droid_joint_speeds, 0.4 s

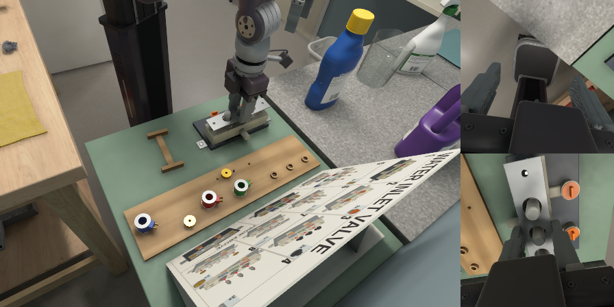R joints 11 37 31 98 -1 14 108, 408 -257 77, -1 0 -100, -88 47 1, 38. L joints -22 29 16 106 0 29 22, 411 49 186, 0 0 -100, 0 -100 0, 94. Torso joints 838. Base. Camera 580 -714 536, -22 57 -79, 87 49 11

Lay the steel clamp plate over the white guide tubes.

[-0.01, 0.01, -0.01, -0.02, 0.00, 0.02, 0.01, 1.00, 0.00, 0.00, 0.00, 0.00, 0.00, 0.00, 0.00, 0.00, 0.000, 0.000, 0.000, 0.000]
